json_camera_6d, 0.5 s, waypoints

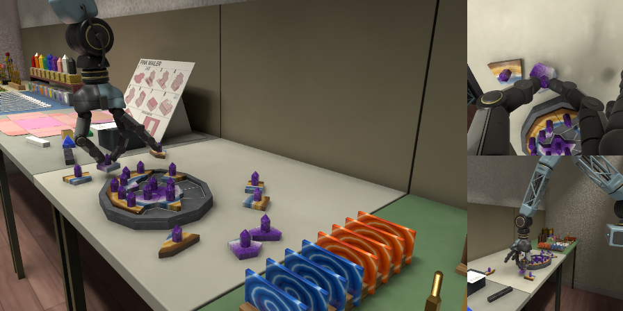R -315 -4 914, 3 95 31, 87 -18 46, 10, tips 0 -18 175, 30 117 163, 0 15 177, -30 117 163. Base. Camera 1171, 1 -96 -29
{"arm": {"position": [-0.315, -0.004, 0.914], "rotation": [-0.497, -0.255, 0.829, 0.867, -0.183, 0.464], "gripper": 0.010, "thumb": [0.000, -0.018, 0.175], "index": [0.030, 0.117, 0.163], "middle": [0.000, 0.015, 0.177], "ring": [-0.030, 0.117, 0.163]}, "base": [0.000, 0.000, 0.000]}

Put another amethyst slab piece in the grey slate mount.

{"arm": {"position": [-0.279, -0.051, 0.867], "rotation": [-0.880, -0.149, 0.450, 0.474, -0.293, 0.830], "gripper": 0.000, "thumb": [0.000, -0.005, 0.170], "index": [0.030, 0.102, 0.174], "middle": [0.000, -0.005, 0.168], "ring": [-0.030, 0.103, 0.173]}, "base": [0.000, 0.000, 0.000]}
